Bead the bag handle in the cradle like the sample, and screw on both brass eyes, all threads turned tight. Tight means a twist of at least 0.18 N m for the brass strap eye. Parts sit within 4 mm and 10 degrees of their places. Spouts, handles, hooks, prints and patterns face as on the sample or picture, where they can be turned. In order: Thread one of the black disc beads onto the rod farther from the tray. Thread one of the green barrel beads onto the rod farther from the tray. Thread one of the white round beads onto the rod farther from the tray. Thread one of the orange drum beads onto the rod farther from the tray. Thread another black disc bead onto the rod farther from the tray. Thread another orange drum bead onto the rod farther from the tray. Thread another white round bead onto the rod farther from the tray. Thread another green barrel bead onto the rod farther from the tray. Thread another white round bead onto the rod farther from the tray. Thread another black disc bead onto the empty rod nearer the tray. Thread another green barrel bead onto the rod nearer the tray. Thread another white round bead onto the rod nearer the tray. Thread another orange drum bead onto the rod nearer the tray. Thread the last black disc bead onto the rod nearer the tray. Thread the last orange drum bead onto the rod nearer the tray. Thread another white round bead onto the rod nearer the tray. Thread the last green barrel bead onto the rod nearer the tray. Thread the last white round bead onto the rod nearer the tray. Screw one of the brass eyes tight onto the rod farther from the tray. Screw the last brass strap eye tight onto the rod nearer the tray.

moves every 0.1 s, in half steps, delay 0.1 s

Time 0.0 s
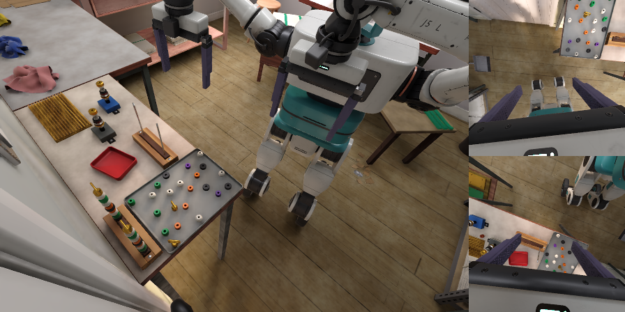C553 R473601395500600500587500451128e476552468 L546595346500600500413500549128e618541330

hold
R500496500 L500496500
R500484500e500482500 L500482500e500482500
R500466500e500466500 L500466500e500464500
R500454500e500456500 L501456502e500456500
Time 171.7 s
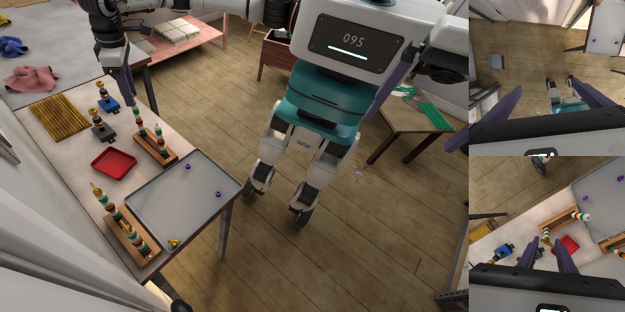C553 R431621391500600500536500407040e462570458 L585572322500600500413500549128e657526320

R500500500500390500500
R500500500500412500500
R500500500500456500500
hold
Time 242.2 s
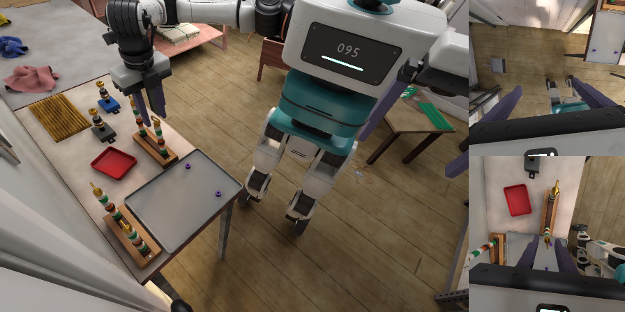C553 R453620370500600500569500573040e454576441 L577572309500600500413500549128e649526307

R500502500498486501500
R498502501498468501500
R498502501500474500500
hold
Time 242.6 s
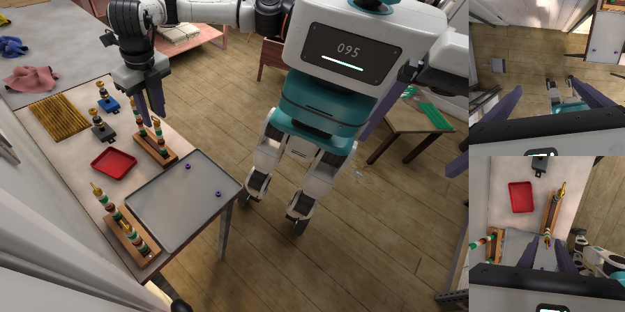C553 R453620370500600500557500582040e454576442 L577572309500600500413500549128e649526307

hold
hold
R500500500500500500460
hold
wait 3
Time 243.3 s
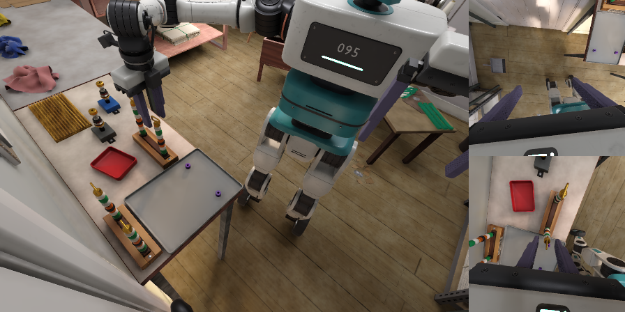C553 R453621370500600500557500582021e454576442 L577572309500600500413500549128e649526307

hold
hold
hold
R500500500500514500500
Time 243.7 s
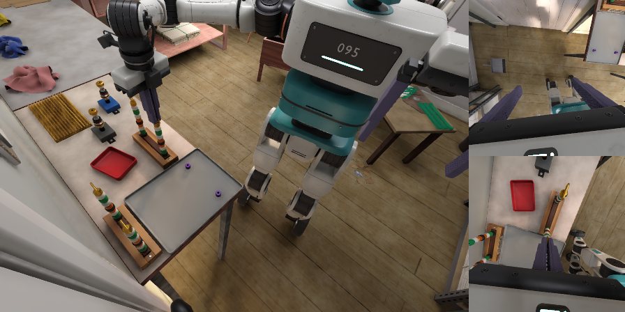C553 R453621370500600500555500583003e454576442 L577572309500600500413500549128e649526307

R500500500500534500500
R500500500500540500500
R500500500500528500500
hold
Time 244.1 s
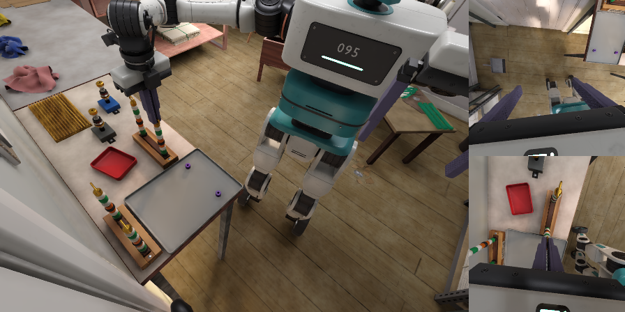C553 R453621370500600499567501574004e454576442 L577572309500600500413500549128e649526307

hold
R500500500502508499536
hold
hold
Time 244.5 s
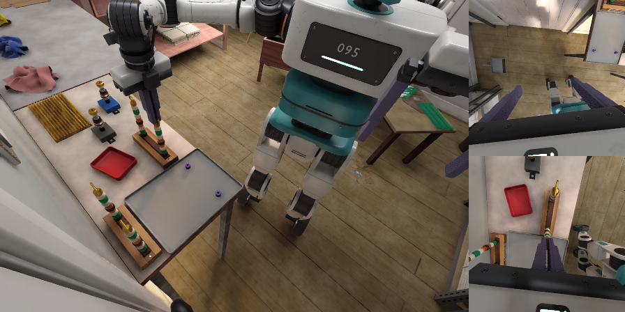C553 R453621370500600500569500573005e454576442 L577572309500600500413500549128e649526307

hold
hold
hold
hold
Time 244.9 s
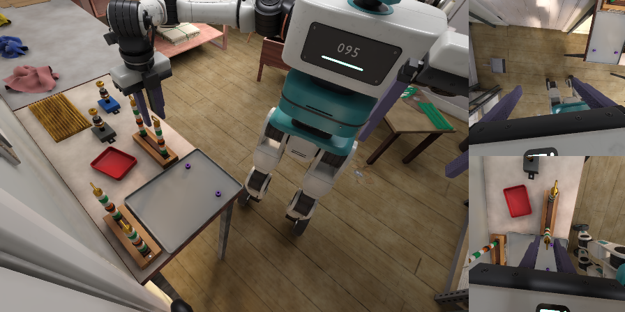C553 R453621370500600500570500571041e454576442 L577572309500600500413500549128e649526307

hold
hold
hold
R500478500
R503454497500500500529
